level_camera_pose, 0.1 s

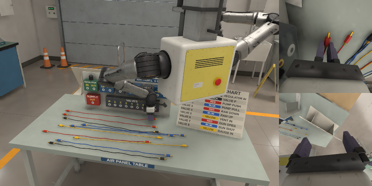R 500 302 1433, 0 100 0, 91 0 42, 94. L 99 792 1274, 6 100 0, -8 0 -100, 13. Base. Camera 828, 1 43 90, 100 -3 0
R625576608500600500591500542094 L525698568506600500492500400013 B500500500

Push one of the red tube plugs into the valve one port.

L518694565506600500506500400000
